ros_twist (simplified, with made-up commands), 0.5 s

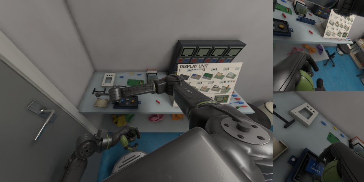R 497 -93 43, 2 -1 -100, 90 -44 2, 18, tips 15 24 124, 15 68 125, 6 45 64, -10 42 58, -22 41 52. L 174 -86 116, -68 -61 -40, -72 63 27, 10, tips 17 -29 106, 18 -65 108, 6 -43 74, -10 -40 66, -21 -39 60. Base. Head -25 49. Camera 92 -32 596, 59 -27 -76, -42 -91 0

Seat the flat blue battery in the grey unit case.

right_twist: {linear: {x: 0.001, y: 0.006, z: -0.012}, angular: {x: 0.05, y: 0.02, z: 0.00}}
right_gripper: {position: 0.002}
right_thumb: {thumb_x: 0.000, thumb_y: 0.000, thumb_z: 0.000}
right_index: {index_x: 0.000, index_y: 0.000, index_z: 0.000}
right_middle: {middle_x: 0.000, middle_y: 0.000, middle_z: 0.000}
right_ring: {ring_x: 0.000, ring_y: 0.000, ring_z: 0.000}
right_little: {little_x: 0.000, little_y: 0.000, little_z: 0.000}
left_twist: {linear: {x: 0.000, y: 0.000, z: 0.000}, angular: {x: 0.00, y: 0.00, z: 0.00}}
left_gripper: {position: 0.010}
left_thumb: {thumb_x: 0.000, thumb_y: 0.000, thumb_z: 0.000}
left_index: {index_x: 0.000, index_y: 0.000, index_z: 0.000}
left_middle: {middle_x: 0.000, middle_y: 0.000, middle_z: 0.000}
left_ring: {ring_x: 0.000, ring_y: 0.000, ring_z: 0.000}
left_little: {little_x: 0.000, little_y: 0.000, little_z: 0.000}
cmd_vel: {linear: {x: 0.000, y: 0.000}, angular: {z: 0.000}}
head: {pan: 0.00, tilt: 0.00}
